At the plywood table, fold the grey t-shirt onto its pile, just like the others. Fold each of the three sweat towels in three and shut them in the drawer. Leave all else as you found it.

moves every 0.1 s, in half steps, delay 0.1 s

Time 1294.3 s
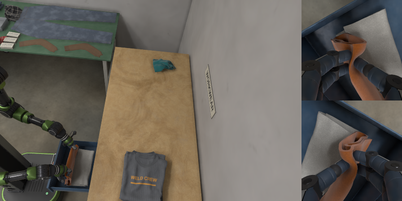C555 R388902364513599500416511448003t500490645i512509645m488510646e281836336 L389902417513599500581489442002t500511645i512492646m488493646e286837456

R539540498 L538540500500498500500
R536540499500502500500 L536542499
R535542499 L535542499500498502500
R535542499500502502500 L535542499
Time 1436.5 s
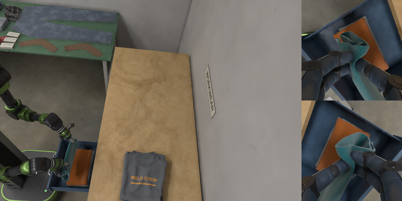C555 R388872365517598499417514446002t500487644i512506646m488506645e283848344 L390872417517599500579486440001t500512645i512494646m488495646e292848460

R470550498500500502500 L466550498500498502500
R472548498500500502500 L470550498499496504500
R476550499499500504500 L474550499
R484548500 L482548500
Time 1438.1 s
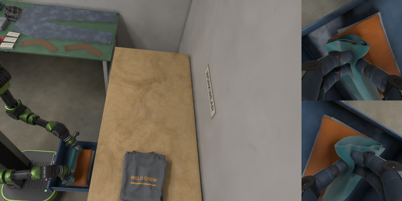C555 R393903364512599500415510448002t500487644i512506646m488506645e285848345 L394903416512599500582490444001t500512645i512494646m488495646e293849459

R534542498 L534542498
R534542498 L534542498
R536540499500502500500 L534540500500498500500
R536534499 L534534500
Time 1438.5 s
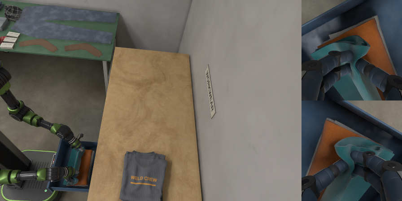C555 R399910364511599500415509448002t500487644i512506646m488506645e292849346 L400910416511599500583491444001t500512645i512494646m488495646e299849456

R534528500 L534530500
R530522500 L530522500
R524516499 L524518499
R518510500 L518510500
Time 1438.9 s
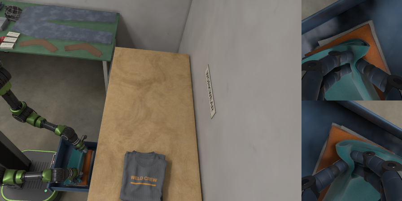C555 R404916363510599500415509449002t500487644i512506646m488506645e298849346 L406916416510599500583491445001t500512645i512494646m488495646e305849454

R510506499 L512506500
R506502501
hold
hold
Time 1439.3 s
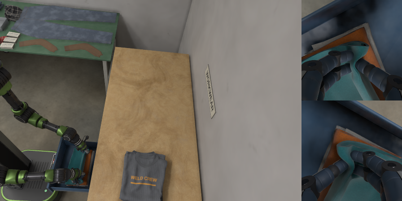C555 R407917363511599500415509449002t500487644i512506646m488506645e301849347 L408917416511599500583491445001t500512645i512494646m488495646e307848454

hold
R500500500i500480490 L502500500t500473485i500519490m500521489
R502498500t500516492i500489494m500491495 Lt500483490i500510494m500511493
R506498499t500498499i500507499m500508500 L506498501t500501498i500492500m500492499
R508496499t500485501i500520501m500520501 L506496501t500515500i500480501m500479500
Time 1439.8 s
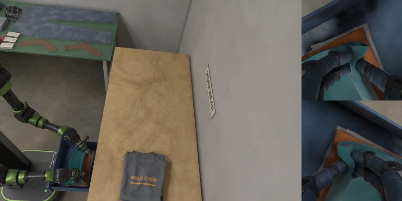C555 R408917363511599500415509449003t500487644i512507646m488507645e302849347 L409917416511599500583491445002t500512644i512494645m488494646e308848453

R508496499t500482502i500522501m500521501 L508496501t500518502i500478502m500478501
R506496501t500484502i500518501m500517501 L506496501t500517502i500482501m500482501
R506494501t500494500i500507500m500507500 L508494499t500507501i500492500m500492500
R506494501t500499500m500502500 L506492499t500501500i500498500m500498500
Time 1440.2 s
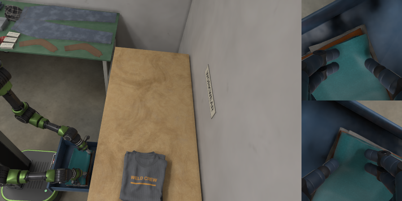C555 R409917363511599500415509449041t500470646i512528647m488528646e303848347 L410917416511599500583491445041t500530646i512472647m488472647e309848453

R506490501t500501500i500499500 L506490501i500501500
R504488501 L504488501m500501500
R502482500 L502484500
R500478500 L500478500
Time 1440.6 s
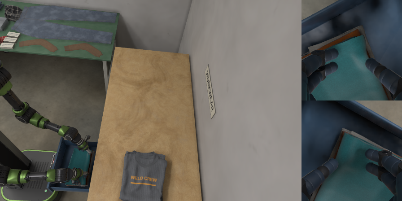C555 R410916363511599500415509449041t500470646i512528647m488528646e304848347 L411916416511599500583491445041t500530646i512472647m488472647e310848453

R498470500 L496470499
R494462499 L494462499
R488448500 L488448500
R484436500 L484436500
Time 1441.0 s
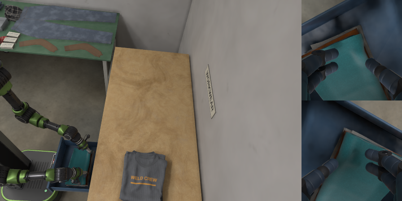C555 R410911363511599500415509449041t500471646i512528647m488528646e303848347 L411911416511599500583491445041t500530646i512472647m488472647e309848453

R478422501 L478422501
R471416502 L472414500
R466412502 L466412502
R460416501 L460418501
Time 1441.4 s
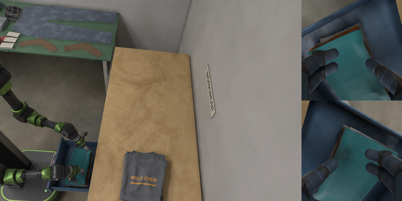C555 R407899363511599500415510449041t500471646i512528647m488528646e300849346 L408899416511599500583491445041t500530646i512472647m488472647e306849454

R456428500 L457428502
R455440502 L458440500
R462456501 L462456501
R470468500 L468468500
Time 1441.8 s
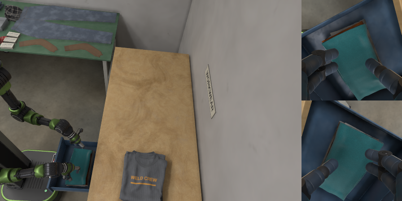C555 R400887364511599500415510449041t500471646i512528647m488528646e295849346 L401887416511599500583491445041t500530646i512472647m488472647e301849456

R480482499 L478482501
hold
hold
hold
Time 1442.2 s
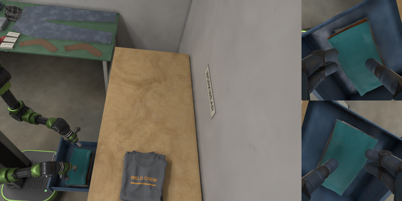C555 R397884363511599500415509449041t500471646i512528647m488528646e292849346 L398884416511599500583491445041t500530646i512472647m488472647e299849457

R496498503500498500500t500505500i500496500m500496500 L498498502
R489496505500496498500i500495500 L497496504
R481494508501490496500t500505500i500495500m500495500 L495494507
R472492511501486492500t500505500i500495500m500495500 L494490511500502498500
R464492513501480490500t500505500i500495500m500496500 L492488517
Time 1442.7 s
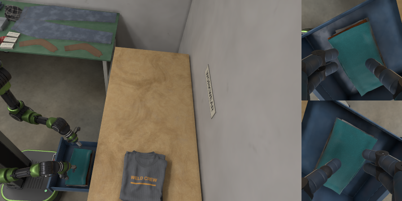C555 R395884364512599500416510446031t500476646i512523647m488524646e290849345 L398884417511599500583491445041t500530646i512472647m488472647e298849457

R455494518502474486500t500505500i500495500m500496500 L491484519500504498500
R449494520502470484500t500505500i500495500m500496500 L489484523500504498500
R447494521500468484500t500505500i500495500m500496500 L489484523501504496500
R445494521498468484500t500505500i500495500m500496500 L489482525
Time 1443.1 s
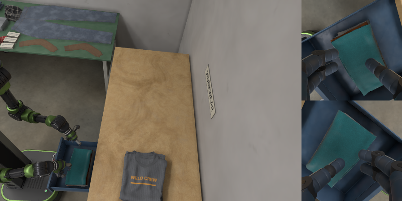C555 R389883367519598503426517435020t500482646i512518647m488519646e282848344 L397882420512599500582490443041t500530646i512472647m488472647e297849457

R445496523496468483500t500505500i500495500m500496500 L489482525501502496500
R443498523496468483500t500505500i500495500m500496500 L491482525501502496500
R445498521494468483500t500505500i500495500m500496500 L489484525501504496500
R443500521492468483500t500505500i500495500m500496500 L489482525501504496500
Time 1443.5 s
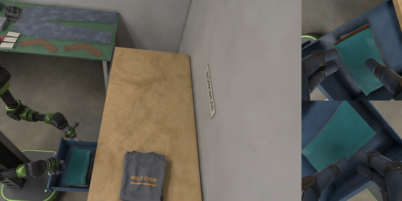C555 R380883371527596505440521423009t500488646i512512647m488515646e271845343 L395879424514599500581489442041t500530646i512472647m488472647e294849458

R443502521490468485500t500505500i500495500m500496500 L489482525501504496500
R439504520488468484500t500505500i500495500m500495500 L489482525
R439504520488468484500i500495500m500495500 L489482525501504496500
R435508520486468484500i500497500m500495500 L491482525
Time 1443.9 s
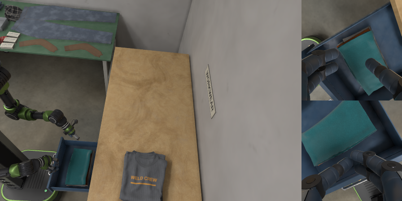C555 R371883374535594505457521412000t500494646i512506647m488510646e261842340 L394876428516599500579487441041t500530646i512472647m488472647e291848459

R435510520486470484500m500495500 L491482525501504496500
R435514520486470486500t500504498i500496498m500498499 L489484525
R437516520484470486500t500509495i500492496m500495497 L489484525501504496500
R441518519484470486500t500515492i500488494m500491495 L489484525
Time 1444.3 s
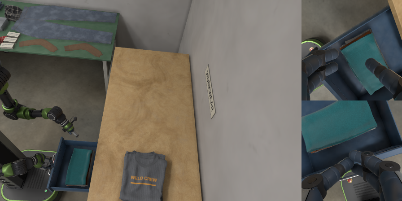C555 R361885377542591505475517405000t500495645i512504647m488506646e251837333 L392874432518598500578486439041t500530646i512472647m488472647e288848459

R445522519482470486500t500515492i500487494m500489495 L491482525501504496500
R449524520482470486500t500508496i500493497m500495498 L491482525
R455526520480470485500t500501500i500498499m500501500 L491482525501504496500
R461532521480472485500t500499500i500499500m500502501 L491484525
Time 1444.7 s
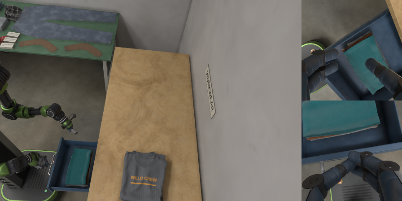C555 R352888380549587503492508401000t500498644i512503646m488504645e248832323 L391871436520598499576484438041t500530646i512472647m488472647e286848458

R467542522478472483500 L491484525501504496500
R471562522476472483500 L491484525
R475580521474472482500m500499500 L491482525503504496500
R481588520478476485500 L491482523
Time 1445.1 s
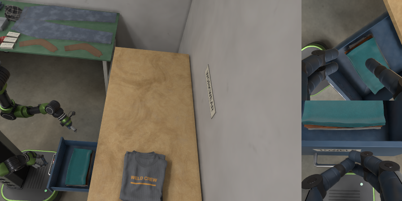C555 R347895383556583500508495400000t500496644i512504647m488506646e253831310 L389868440522598499575483436041t500530646i512472647m488472647e284847458

R490588517483482488500 L491484523503502496500
R504574513489488489500 L491486521500502498500
R515560508493494491500 L491488519500502498500
R520542503497496494500 L494492513500502498500
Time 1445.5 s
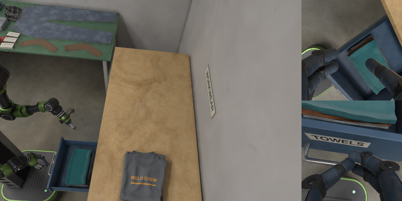C555 R347909386563578499517485403000t500496644i512504647m488506646e263833306 L388866443523597500574482435041t500530646i512472647m488472647e282847457

R518526502 L495494509
R510514499
hold
hold
